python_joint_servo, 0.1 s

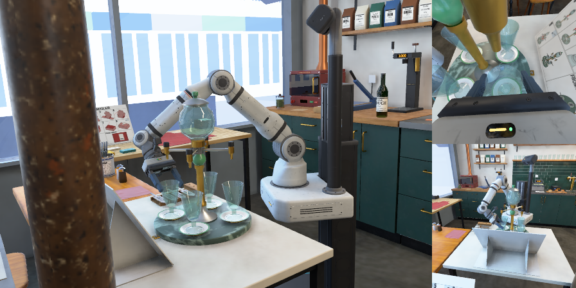R joints -7 40 90 44 82 -135, 557 216 143, -42 64 -64, 84 55 0, 74. Torso joints 399. Base. Camera 496 1560 557, -8 -98 -20, -99 9 -5
arm.servo_j([-0.123, 0.694, 1.565, 0.767, 1.424, -2.362])
arm.gripper.move(0.074)
torso.move(0.399)
base.move(0.000, 0.000, 0.000)

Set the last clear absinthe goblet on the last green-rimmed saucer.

arm.servo_j([-0.122, 0.694, 1.567, 0.769, 1.422, -2.367])
arm.gripper.move(0.065)
